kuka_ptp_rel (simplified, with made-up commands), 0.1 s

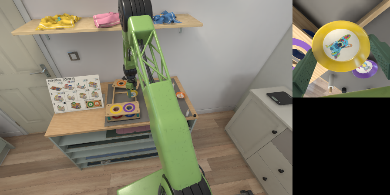R joints 5 50 106 -1 24 -51, 850 -65 143, 0 -1 -100, 73 -69 1, 89. Torso joints 816. Base. Camera 16 162 921, 66 -28 -69, -39 -92 0

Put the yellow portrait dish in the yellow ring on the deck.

PTP_REL {A1 -1.47, A2 -0.50, A3 1.72, A4 0.86, A5 -1.66, A6 -0.67}
GRIP(81.4)
